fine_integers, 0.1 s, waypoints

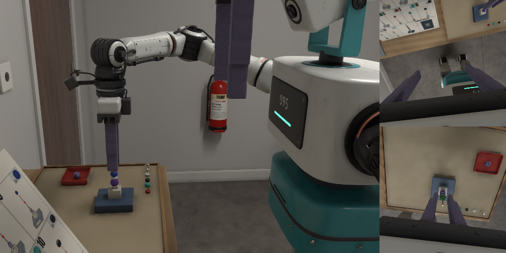R 498 -150 122, 1 0 -100, 7 -100 0, 27. L 277 126 370, 0 0 -100, 0 -100 0, 128. Base. Camera 361 628 453, -5 -95 -29, -100 5 2
49837,-14998,12166,31395,1083,93,2690,27750,12634,37041,31401,-4,-15,12800,0,0,0

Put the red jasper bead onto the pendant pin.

49837,-14998,15166,31358,1096,142,2690,27750,12596,37020,31401,-3,-15,12800,21,-1,1
